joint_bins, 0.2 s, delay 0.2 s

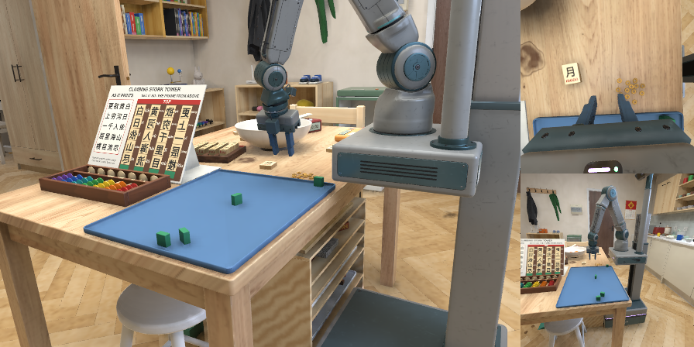R joints -38 28 -12 137 -25 24 -41, 366 87 76, 2 -30 -95, -100 -3 -1, 38. Torso joints 496. Base. Camera -159 1058 334, 51 -81 -28, -85 -52 -5

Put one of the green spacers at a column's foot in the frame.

100 132 135 132 137 136 160 88 128 128 128 128
